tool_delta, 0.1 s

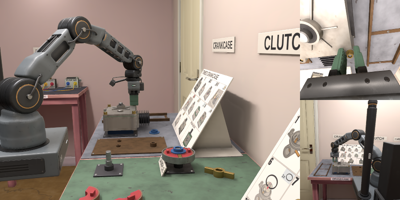R -81 246 1332, 0 100 0, -9 0 100, 20. Base. Camera 354, 0 17 98, 100 2 0

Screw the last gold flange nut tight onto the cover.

R500500500499499496500 B500500500
